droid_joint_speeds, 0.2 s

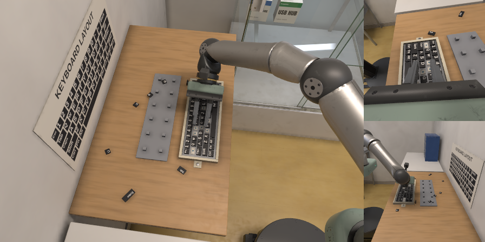R joints 55 68 16 56 25 97 44, 517 -320 898, 5 83 -56, 100 -6 0, 25. Torso joints 520. Base. Camera 514 108 1652, 7 -49 -87, -99 -13 -1

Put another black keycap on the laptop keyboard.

[0.00, -0.60, 0.07, 1.19, 0.42, -1.00, 0.18, 0.67, 0.001, 0.000, 0.000, 0.00]
